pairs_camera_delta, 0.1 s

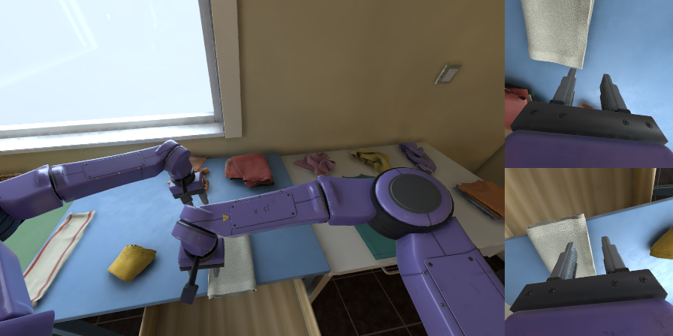R -121 266 484, -10 76 65, -99 1 -17, 44. L -184 124 643, 14 73 67, -98 21 -3, 42. Base. Head 9 41. Camera 1453, 0 -75 -66

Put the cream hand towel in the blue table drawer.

R: position x=+8 y=+0 z=+0 rotation rx=+0.0 ry=+4.6 rz=+4.0 grip=+2 | L: position x=+12 y=-1 z=+2 rotation rx=-0.5 ry=-4.9 rz=-3.7 grip=+3 | base forward=+0 left=+0 turn_left=+0.0
